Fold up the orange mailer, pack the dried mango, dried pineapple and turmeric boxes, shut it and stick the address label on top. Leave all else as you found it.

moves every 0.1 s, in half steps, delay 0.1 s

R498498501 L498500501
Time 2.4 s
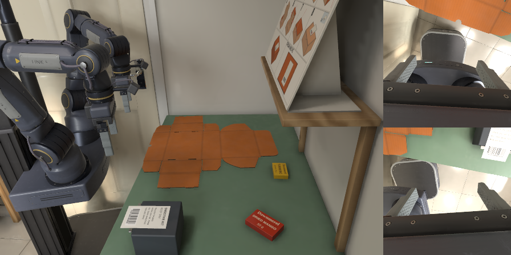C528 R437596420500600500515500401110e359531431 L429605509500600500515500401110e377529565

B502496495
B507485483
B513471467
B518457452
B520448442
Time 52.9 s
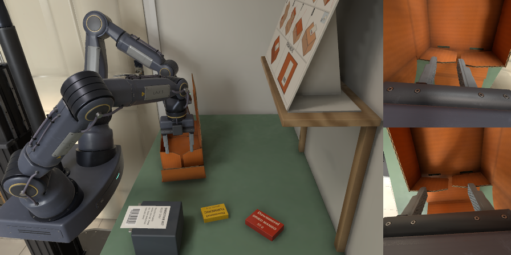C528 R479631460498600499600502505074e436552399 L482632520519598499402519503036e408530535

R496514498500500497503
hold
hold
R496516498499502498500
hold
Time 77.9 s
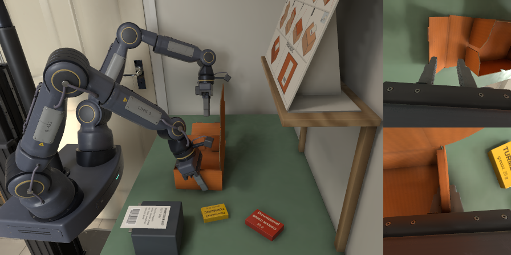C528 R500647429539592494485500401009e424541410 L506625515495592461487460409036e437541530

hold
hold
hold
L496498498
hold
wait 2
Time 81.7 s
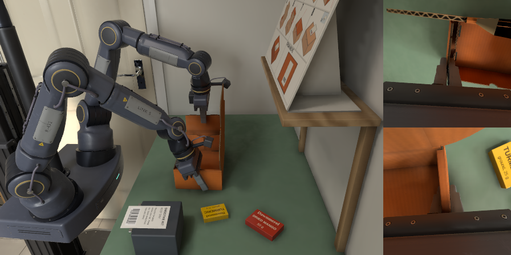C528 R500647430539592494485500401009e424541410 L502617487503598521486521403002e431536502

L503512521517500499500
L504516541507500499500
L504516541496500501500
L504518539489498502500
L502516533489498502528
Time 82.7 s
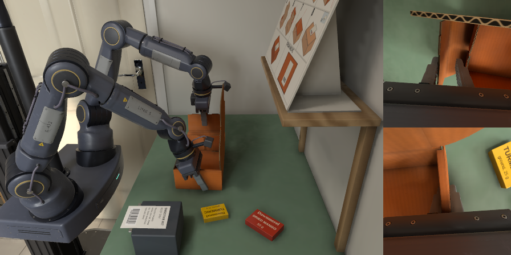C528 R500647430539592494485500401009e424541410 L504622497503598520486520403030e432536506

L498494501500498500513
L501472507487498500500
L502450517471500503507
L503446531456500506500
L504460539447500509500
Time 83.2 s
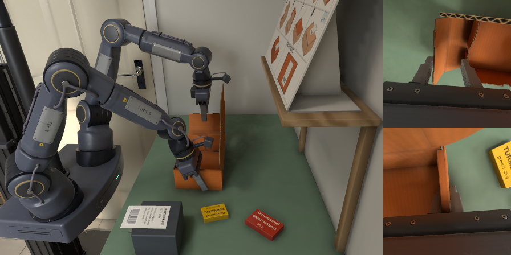C528 R500647430539592494485500401009e424541410 L504615501500600503486503401050e430535515

L505476540447500509500
L505488533457500505500
L503496519474500504500
L500498506490500501500
hold
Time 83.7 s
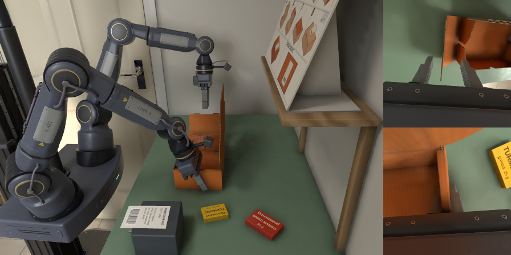C528 R500647430539592494485500401009e424541410 L505612508496596472487472405050e432537525

hold
L500512516489500502505
L503528534474500504500
L504546551458500507500
L504558554451500508500
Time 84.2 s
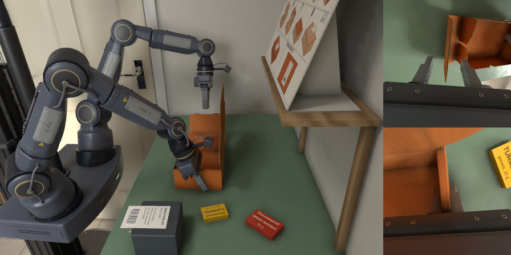C528 R500647430539592494485500401009e424541410 L506615512494592461487461409050e433538528

L501570528453500506500e555550540
L498578494461500504500
L494566466473500502500
L492550454481500503500
L490528445
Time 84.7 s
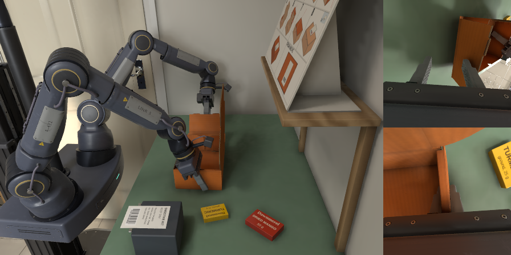C528 R500647430539592494485500401009e424541410 L506634512490572431489431429055e446550537

L489512441
L488500437500500500500
L489498438500500500505
L489494441
L489488441504500499510
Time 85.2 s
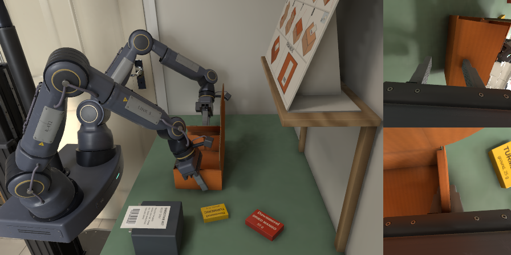C528 R500647430539592494485500401009e424541410 L503634497490571430490429430055e445548533

L490484445511500498500
L491478447520500499500
L490476445529500497496
L492480444533500493490
L495498457542498488500
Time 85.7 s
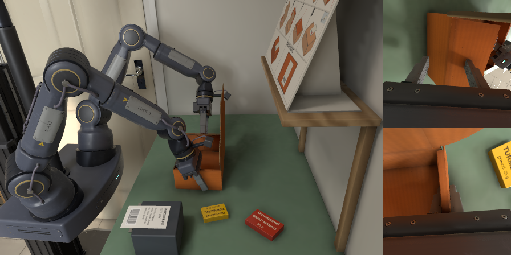C528 R500647429539592494485500401009e424541410 L501630484492582444488443418065e439541524

L502514475551498483483
L508524491554496477500
L512530492552496471492
L517536496544494468500
L520540493535494464493e479494423
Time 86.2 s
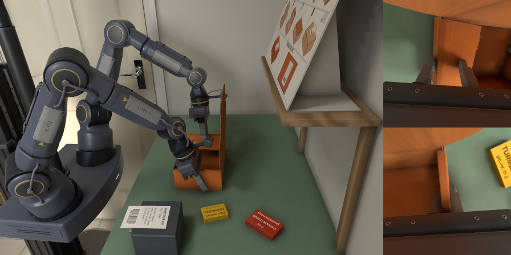C528 R500647429539592494484500401009e424541410 L503633482510598482485484402042e433536512

L524544498521496463500e485498439
L526548496507498462500
L521546500498500470500
L517542504496500477500
L510528515497498487500
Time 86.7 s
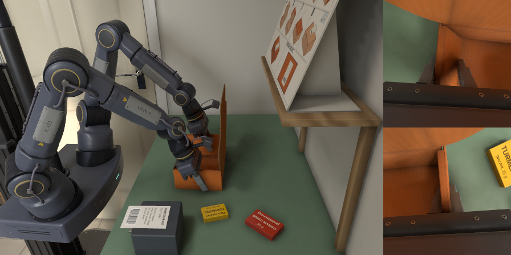C528 R500647429539592494483500401009e424541410 L509643481540592495485501401036e431536499

L506518526499498496464
L503506521
hold
hold
L503504516
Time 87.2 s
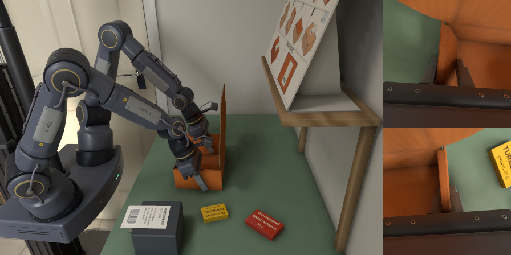C528 R500647430539592494484500401009e424541410 L509645483541591493485499401027e432536501

hold
hold
hold
hold
hold
L500512500500498500507
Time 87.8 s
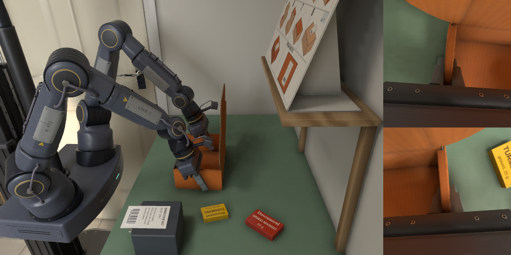C528 R500647430539592494484500401009e424541410 L510645485542591494485500401009e432536501

L500516500
L500522500
L500528500
L500534500
L500534500501498502507
L500534500
L502536499
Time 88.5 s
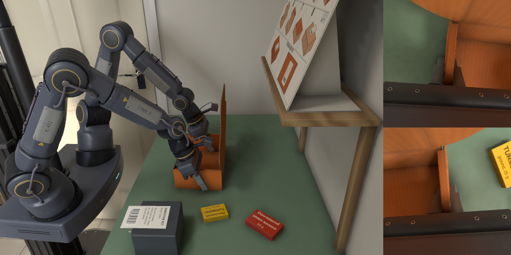C528 R500647430539592494484500401009e424541410 L510647485541591494485500401010e433537501

L502536499500498497500
hold
hold
R503502500500500500500 L503502500500500500500
hold
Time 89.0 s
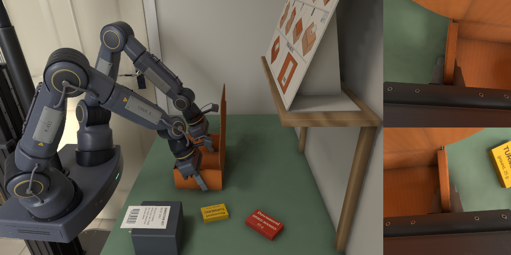C528 R500647430539592494484500401009e424541410 L509647485540592494485500401009e433537501

hold
hold
hold
R497498500 L497498500500500500500
hold
R498498501500500500500
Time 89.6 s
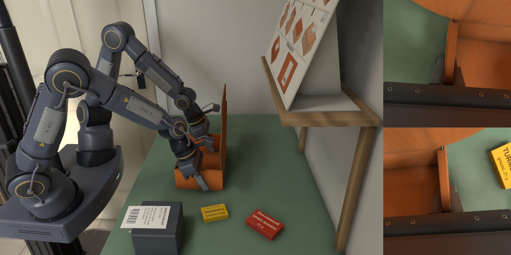C528 R501647429539592494484500401009e424541410 L510647485539592494485500401009e433537501

hold
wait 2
R497500500500500500519 L500500500502500499519
hold
hold
L498500501499500498500
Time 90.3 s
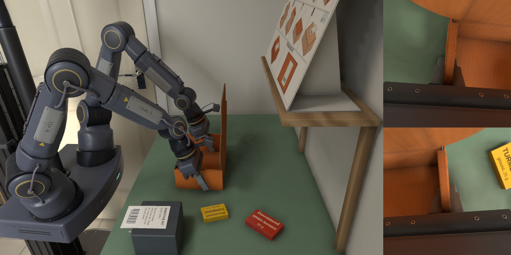C528 R501647429539592494484500401014e424541410 L510647485539592494485500401016e433537501

hold
hold
hold
R498500501499500496500 L497500500499498496500
R497498503498498491500 L496496501500498494500
R490480503 L489480502
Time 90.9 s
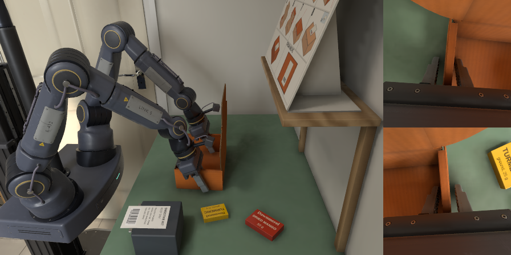C528 R501647429539592494484500401028e424541410 L510647485540592494485500401028e433537501

R481456503500500497512 L483454504
R474424504502502506500 L471422503501500507500
R467404505503502519533 L464402504503500519507
R462400498504490523500 L467396517506502532500
R458410494507474523540 L477400538507502542500
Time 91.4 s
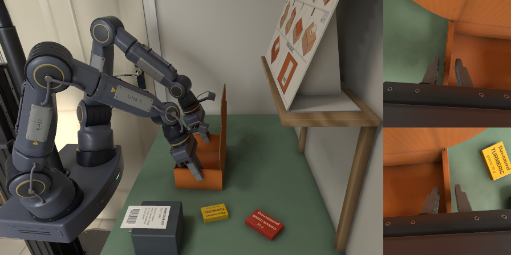C528 R495631431534594495484500401032e413535403 L504630486534594495485500401028e421531508

R466436479506458510534 L493414566506506544500
R486472462505446493529 L512434587507510539500
R517500440505444485500 L525454581505526527500
R554514422505452485511 L530466553499546514500
R581522413504460486500 L532476525494560502500
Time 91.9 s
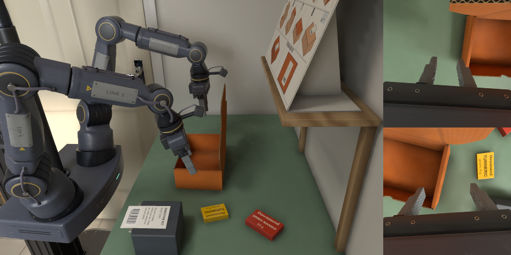C528 R491620423532594510520504402083e406534391 L505613502504600499476500403035e427533513

R588526412502466487510 L531482508493564495500
R589526411502468487500 L529484504494566492500
R586526410504468489505 L528484502492566494500
R588526412502468487500 L528482502492566494500
R585524414502470487500 L527484501491564492500
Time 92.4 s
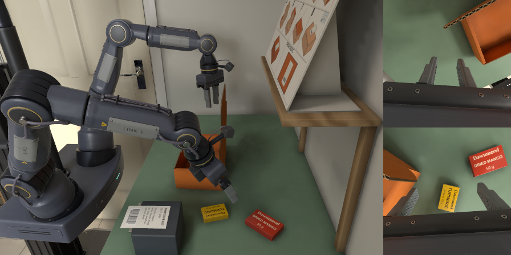C528 R513627401536590524550503413108e419546378 L513608505503600491428496430035e434537517

R577522424502474490500 L527484501491564492500
R560518438502478490500 L527484504492564494500e532524504
R538510462502486493500 L527484504492564494500
R516502481 L525482502492564494500
R502498499499498498500 L523484502492558494500
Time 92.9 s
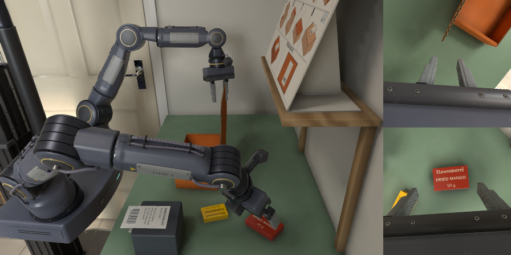C528 R531632383536587534567501426108e433565369 L520604506501598482402498480035e441542520

L518488503493550492500
L511492501496532495500
L504496502499514498500
hold
hold
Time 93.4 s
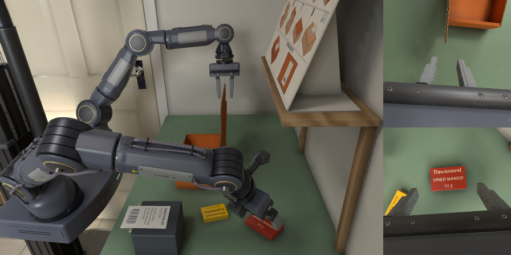C528 R531632383537587534568500427108e433565369 L525602506498598478401501516035e447547522

R501500502
R509518508
R517538514500502500500
R521552519
R523552520500502500485
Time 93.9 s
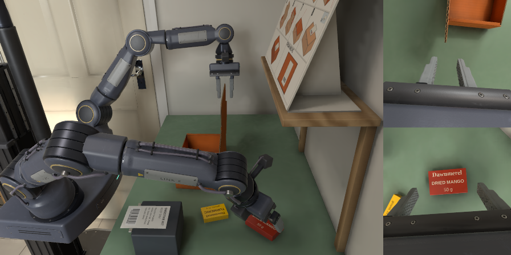C528 R534637385537587534567500426108e435568369 L525602506498598478401501516035e447547522

R518546518
R516538515 L497498500
R508522509
hold
hold
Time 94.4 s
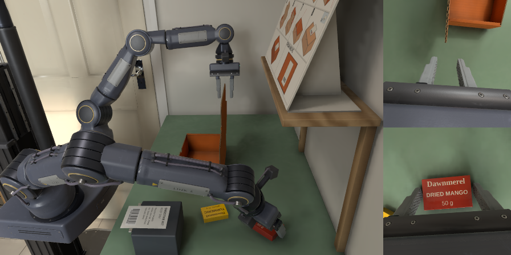C528 R538647389537587534567500426093e441574371 L525602506498598478401501516035e447547521

R497498500500500500489
hold
hold
R498498501
R498498501500500500497
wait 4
R497498500
hold
hold
R493466495
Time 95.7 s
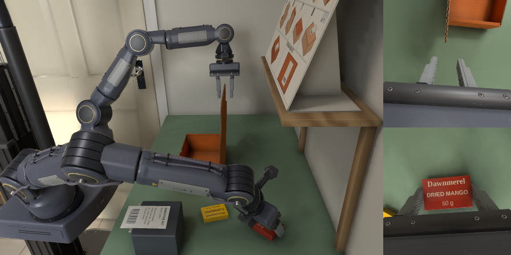C528 R538647389537587534567500426084e441574371 L525602506498598478401501516035e447547521

R487434490500498497500
R464404486500494497500
R438404490500490500500
R412424517500480500500
R393452550500470500500
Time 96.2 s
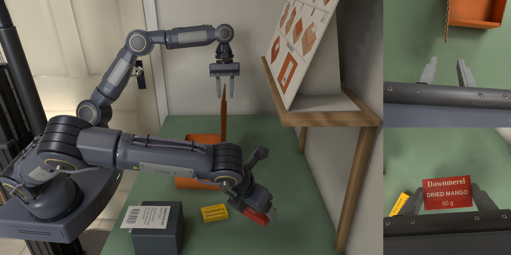C528 R527627388535586536573500431084e429561369 L525602506498598478401501516035e447547521

R384472568500464500500
R384474573500462500500
R382476577501460502500
R386476579501460502500
R402480592501464502500
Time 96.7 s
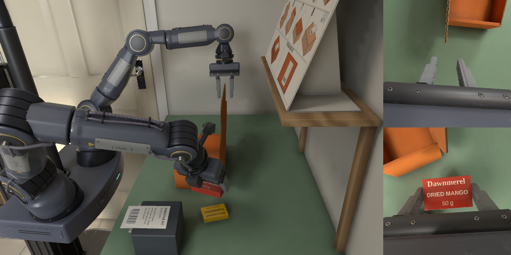C528 R497621406521586546591499458084e410547368 L525602506498598478401501516035e447547521

R425482609500468500500
R460488626500474500500
R496494630500482500500
R519500633501488502500
R531500629501492502500
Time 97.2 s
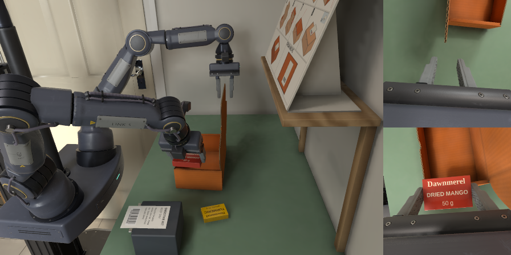C528 R489619433512586549597499477084e411544373 L525602506498598478401501516035e447547521

R535500630500494500500
R535502628500494500500
R534508623500494500500
R532522612502496499500
R525552579
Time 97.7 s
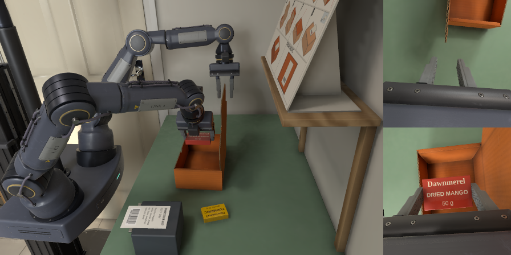C528 R499621469508587549599500483084e434551393 L525602506498598478401501516035e447547521

R514582535500498497500
R508596506
R504592499
R502570496
R499550496500500500510
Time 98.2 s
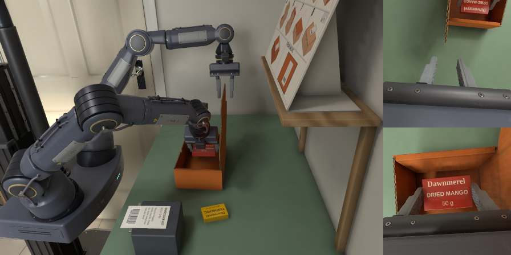C528 R501643473508587549599500484084e443561396 L525602506498598478401501516035e447547521

R497524497
hold
hold
R499498498
hold
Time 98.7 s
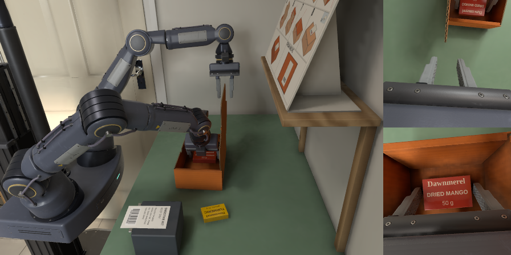C528 R501646473508587549599500484094e444562396 L525602506498598478401501516035e447547521

R497494500
R497466500
R496434501
R494404500
R490394495
R483404465499498498500
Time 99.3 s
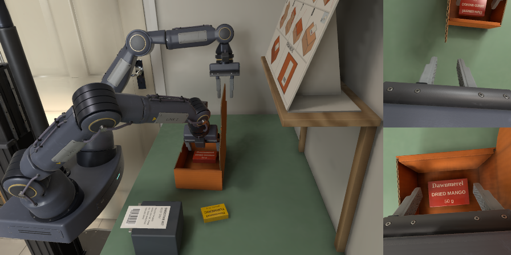C528 R501632473508587549599499484094e438555396 L525602506498598478401501516035e447547521

R473426431497496500500
R466460395494494500500
R461482378493492498500
R458496368493492498500
R458498368493490498504
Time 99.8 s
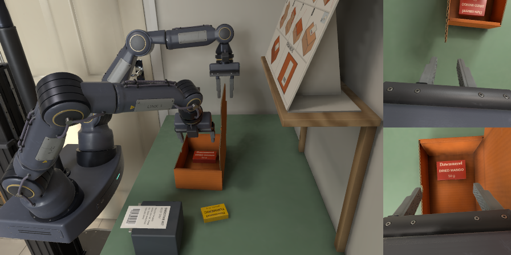C528 R495619454508588547599498488094e426548385 L525602506498598478401501516035e447547521

R461498368490490498500
R465498367487488498500
R484498364485484497500
R508500364479476494504
R539502370472470492500
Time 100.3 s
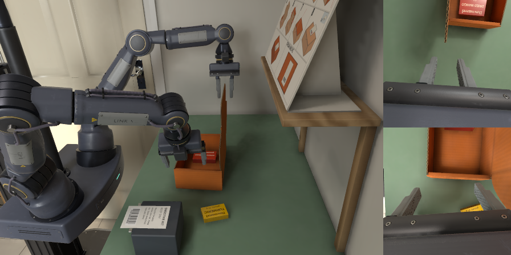C528 R486619420506592539600494498098e411544373 L524602506498598478401501516035e447547521

R560504373467466492500
R570508379467464492500
R573512379465464490504
R573518382468466490500
R570522382470468489500
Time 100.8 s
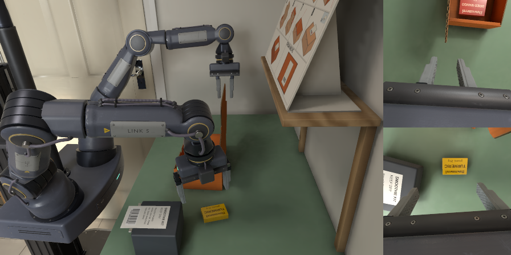C528 R503621385505599513594491533106e423554370 L525602506498598478401501516035e447547521

R572528381471468491500
R572528381471470491500
R570528382471470491500
R570526385470470489500
R562522400474474491500
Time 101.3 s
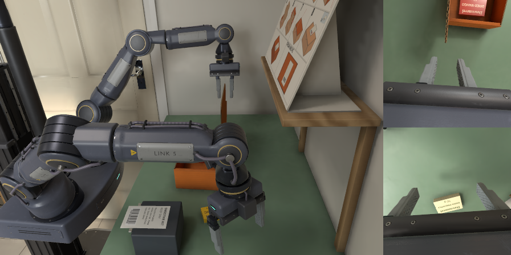C528 R520628354511599491581496559106e437569370 L525602506498598478401501516035e447547521

R547516426481480493500
R526508459488488495500
R511502488495496497500
hold
R500498503
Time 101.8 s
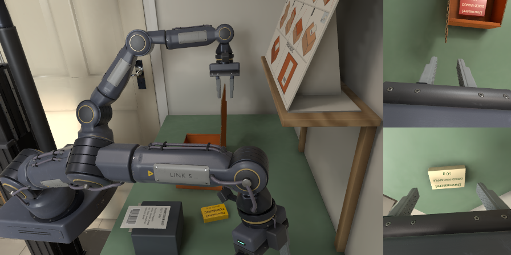C528 R529631341517597481573500568106e442577371 L525602506498598478401501516035e447547521

hold
R500502500
R505522496
R508544491
R510560487499500498500
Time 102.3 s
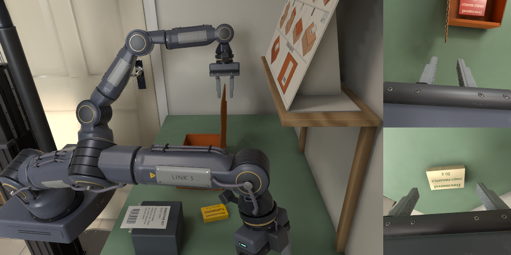C528 R530634340517597481573500568106e443579371 L525602506498598478401501516035e447547521

R510560487499500498487
R507554489
R505544490
R502524496
hold
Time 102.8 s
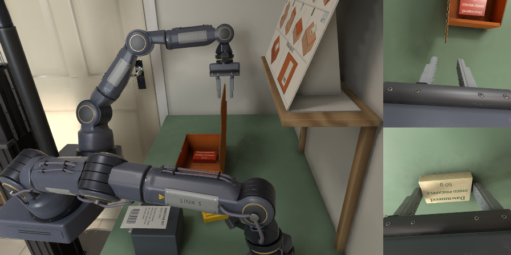C528 R532648337517597481573500568093e447588371 L525602506498598478401501516035e447547522

hold
R497498500500500500489
hold
hold
hold
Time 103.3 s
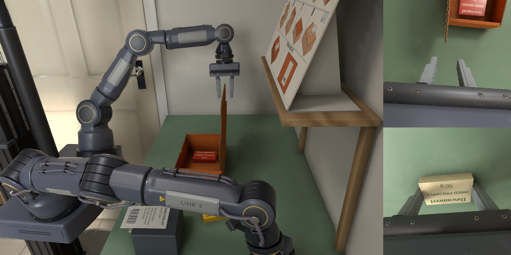C528 R532648337517597481573500568084e447588371 L525602506498598478401501516035e447547522

R497498503502500499497
R497494503
R494468505
R489438509
R478408527499502498500
R464404547e458416494
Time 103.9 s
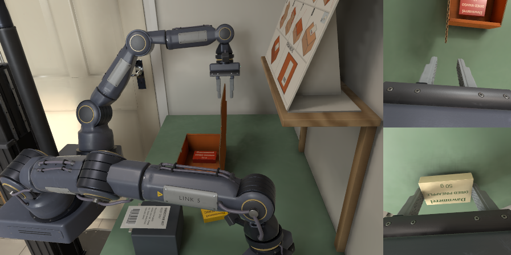C528 R532642338518597482573499568084e445585371 L525602506498598478401501516035e447547521

R450424571500506500500
R440460590500508500500
R434484604500510500500
R429486611501510502500
R430486612501510502500
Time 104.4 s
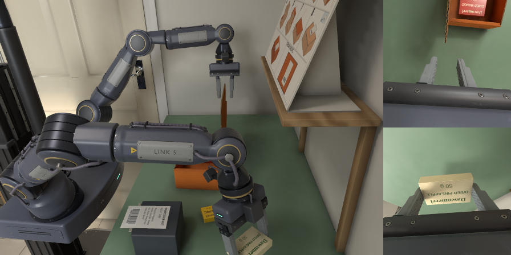C528 R518627359518596480578499563084e428558371 L525602506498598478401501516035e447547521

R428486616501510502500
R428486616501510502500
R428486616501510502500
R428486616500510500500
R429486614500510500500
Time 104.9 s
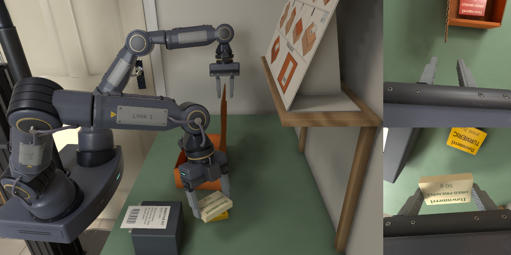C528 R501624385515596479583499556084e419546378 L525602506498598478401501516035e447547521

R429484616501510502500
R432486614501512502500
R442486620501520502500
R458488620501532502500
R491494616501548502500e559516563
